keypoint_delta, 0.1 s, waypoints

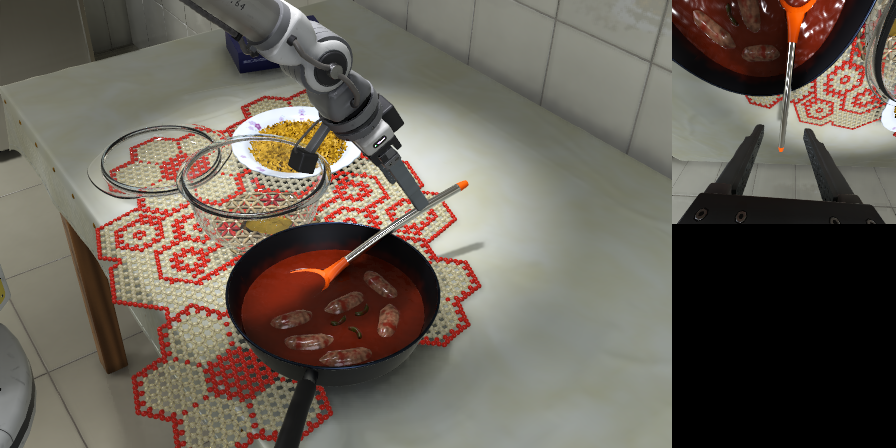R 89 583 822, 46 86 24, -46 0 89, 55. Camera 718, 0 62 79, 100 0 0

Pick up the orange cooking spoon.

R510523505490500519510500481
